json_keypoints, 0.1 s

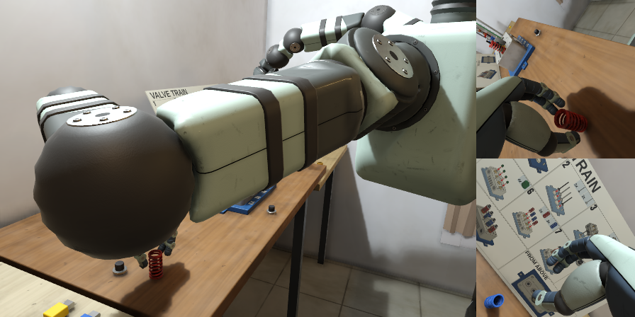R 662 -151 191, 0 0 -100, 86 52 0, 34, tips 12 16 104, 20 63 105, 5 63 105, -8 34 55. L 319 353 42, 1 1 -100, -30 95 0, 34, tips 13 -16 104, 20 -63 106, 5 -63 105, -8 -34 56. Base. Camera -137 584 350, 72 -64 -27, -66 -75 3
{"right": {"points": [661.4, -151.6, 311.0, 638.5, -165.2, 190.9, 684.9, -137.2, 191.1], "thumb": [12.0, 16.0, 104.2], "index": [20.0, 62.8, 105.2], "middle": [5.1, 62.9, 104.9], "ring": [-8.0, 33.6, 55.3]}, "left": {"points": [318.6, 352.3, 161.7, 311.3, 379.0, 41.8, 327.6, 327.5, 41.5], "thumb": [12.7, -16.1, 104.4], "index": [20.2, -62.8, 105.6], "middle": [5.1, -62.7, 105.1], "ring": [-8.3, -34.2, 55.7]}, "base": [0.0, 0.0, 0.000]}

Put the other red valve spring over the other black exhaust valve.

{"right": {"points": [661.7, -151.9, 310.5, 638.7, -165.3, 190.4, 685.0, -137.4, 190.6], "thumb": [12.2, 16.5, 104.4], "index": [20.0, 62.9, 105.1], "middle": [5.0, 62.9, 104.9], "ring": [-8.0, 33.6, 55.4]}, "left": {"points": [318.7, 352.3, 161.8, 312.0, 376.9, 41.9, 327.0, 329.6, 41.6], "thumb": [12.7, -19.6, 104.4], "index": [20.2, -58.3, 105.6], "middle": [5.1, -59.7, 105.1], "ring": [-8.3, -34.2, 55.3]}}
